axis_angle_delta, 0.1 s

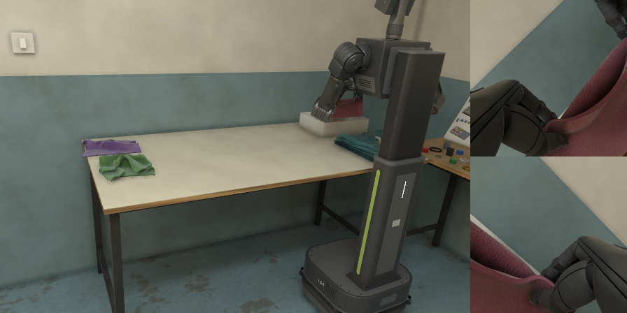R 509 -291 200, 34 0 -94, 94 0 34, 6, tips 16 23 105, 19 41 105, 6 42 107, -11 39 103, -23 40 92. L 509 -121 199, 34 -11 -93, -89 28 -36, 5, tips 17 -24 105, 19 -42 105, 2 -40 106, -11 -39 102, -23 -39 92. Base. Camera -1194 1364 658, 83 -43 -36, -44 -90 6

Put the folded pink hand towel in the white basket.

right position: 0.0 -0.1 -2.8; rotation: -0.12 -0.99 -0.10 0.1; gripper: 0.0; thumb: 0.0 2.9 -1.1; index: -0.3 -1.4 -0.7; middle: -0.1 -1.0 -0.5; ring: 0.0 -0.1 -0.1; little: 0.0 0.0 0.0
left position: 0.0 -0.1 -2.8; rotation: -0.94 -0.28 -0.18 0.1; gripper: 0.0; thumb: -0.1 -2.7 -1.0; index: -0.4 1.5 -0.8; middle: 0.3 0.9 -0.5; ring: 0.0 0.1 0.0; little: 0.0 0.0 0.0
base: 0.0 0.0 0.0
